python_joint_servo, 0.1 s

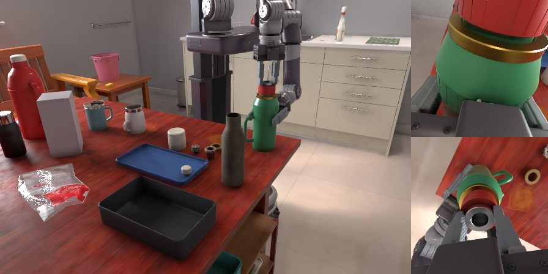R joints 17 15 36 109 0 20 20, 358 -281 996, 0 0 -100, -60 -80 0, 41. L joints -43 85 23 58 -48 -68 10, 360 -299 862, 3 -98 -22, -100 -3 0, 86. Torso joints 811. Base. Camera 894 -1172 1252, -62 66 -41, 74 67 -3
right.servo_j([0.296, 0.254, 0.631, 1.904, -0.004, 0.353, 0.348])
right.gripper.move(0.041)
left.servo_j([-0.746, 1.483, 0.404, 1.015, -0.845, -1.190, 0.182])
left.gripper.move(0.086)
torso.move(0.811)
base.move(0.000, 0.000, 0.000)

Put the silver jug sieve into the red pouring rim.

right.servo_j([0.298, 0.258, 0.631, 1.901, -0.003, 0.353, 0.344])
right.gripper.move(0.061)
left.servo_j([-0.746, 1.484, 0.403, 1.015, -0.846, -1.189, 0.187])
left.gripper.move(0.073)
